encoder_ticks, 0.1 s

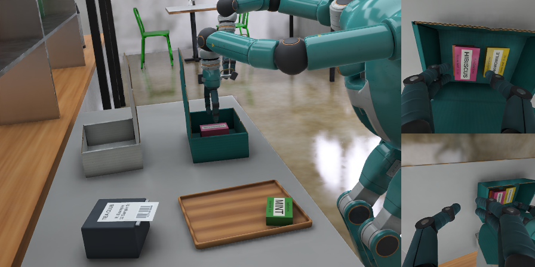R joints 99 82 -68 107 106 -75 -43, 504 -224 173, 9 27 -96, -3 96 27, 27, tips 0 -23 146, 12 21 147, -12 21 147. L joints 104 19 -61 56 76 -96 -32, 583 -40 95, 1 -1 -100, -2 100 -1, 63, tips 0 41 145, 12 -40 146, -12 -40 146. Torso joints 417. Base. Camera 731 1331 550, -7 -93 -35, -99 10 -8
3179,2981,1278,3268,3253,1192,1563,27,0,-23,146,12,21,147,-12,21,147,3235,2268,1359,2689,2911,958,1681,63,0,41,145,12,-40,146,-12,-40,146,417,0,0,2048

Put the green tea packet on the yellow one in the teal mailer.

3179,2980,1278,3268,3252,1192,1564,27,0,-23,146,12,21,147,-12,20,146,3222,2334,1383,2772,2925,920,1745,64,0,40,145,12,-41,146,-12,-39,146,416,0,0,2048
